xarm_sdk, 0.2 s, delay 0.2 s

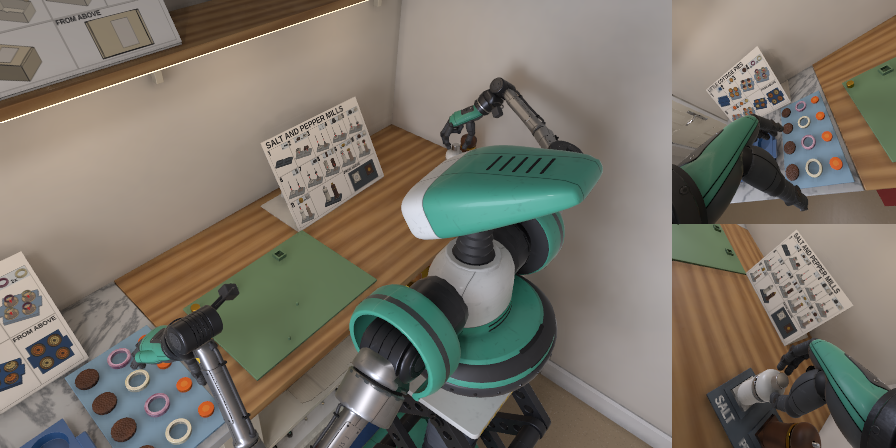R 432 -616 190, 0 -1 -100, 82 57 0, 34, tips 15 22 125, 24 71 125, 6 72 125, -10 40 66, -21 39 60. L 342 480 239, 0 0 -100, -96 -26 0, 96, tips 15 12 123, 21 -106 124, 4 -106 125, -13 -107 122, -28 -104 102. Base. Camera -231 654 1037, 52 -55 -65, -73 -69 0
right.set_servo_cartesian([432.0, -615.6, 189.9, -179.9, 0.3, 124.7])
right.set_gripper_position(303)
right.move_thumb(15.2, 22.2, 124.6)
right.move_index(23.7, 71.1, 125.3)
right.move_middle(6.3, 71.7, 125.3)
right.move_ring(-10.1, 40.2, 66.0)
right.move_little(-21.0, 39.2, 59.5)
left.set_servo_cartesian([341.9, 479.8, 239.1, -179.9, -0.2, -74.6])
left.set_gripper_position(850)
left.move_thumb(15.1, 12.0, 123.1)
left.move_index(21.1, -105.7, 124.2)
left.move_middle(4.0, -106.2, 125.3)
left.move_ring(-12.5, -106.9, 121.5)
left.move_little(-28.1, -104.4, 102.2)
base.move(0.0, 0.0, 0.0)

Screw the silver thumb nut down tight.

right.set_servo_cartesian([432.1, -614.3, 189.1, -180.0, -0.2, 140.3])
right.set_gripper_position(300)
right.move_thumb(15.3, 22.1, 124.7)
right.move_index(23.7, 70.5, 125.3)
right.move_little(-20.7, 39.3, 59.6)
left.set_servo_cartesian([342.1, 480.1, 238.9, -180.0, -0.2, -74.6])
base.move(0.0, 0.1, 0.0)
